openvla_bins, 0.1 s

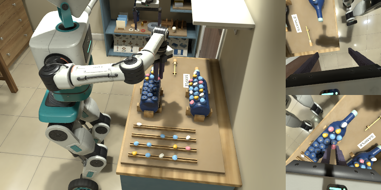R 82 -94 1284, 0 72 70, 86 -36 36, 19. L 27 -414 1489, 0 72 69, -99 -7 8, 128. Base. Camera 988, 0 -72 -69

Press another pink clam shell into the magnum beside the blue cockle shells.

127 128 131 128 128 128 0 128 128 128 128 128 128 255 128 128 128
